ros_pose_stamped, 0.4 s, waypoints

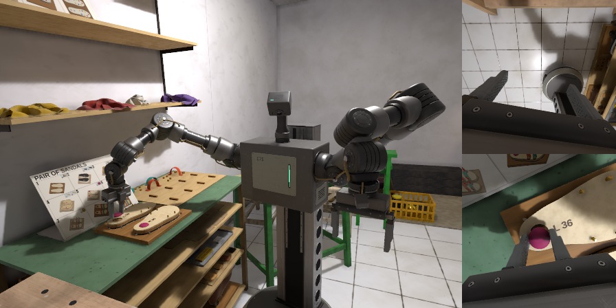R 577 -519 73, 2 -20 -98, -100 -9 -1, 38. L 456 439 191, 0 0 -100, 0 -100 0, 110. Base. Camera 1152 611 568, -75 -62 -22, -63 78 -5
right_pose: {position: {x: 0.5768, y: -0.5191, z: 0.0726}, orientation: {x: 0.734, y: -0.671, z: 0.078, w: 0.067}}
right_gripper: {position: 0.0380}
left_pose: {position: {x: 0.4558, y: 0.4391, z: 0.1911}, orientation: {x: -1.000, y: 0.000, z: 0.000, w: 0.000}}
left_gripper: {position: 0.1100}
base: {forward: 0.0000, left: 0.0000, turn_left: 0.000}

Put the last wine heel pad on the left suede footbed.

right_pose: {position: {x: 0.5771, y: -0.5206, z: 0.0543}, orientation: {x: 0.734, y: -0.671, z: 0.077, w: 0.068}}
right_gripper: {position: 0.0001}
left_pose: {position: {x: 0.4559, y: 0.4392, z: 0.1909}, orientation: {x: -1.000, y: 0.000, z: 0.000, w: 0.000}}
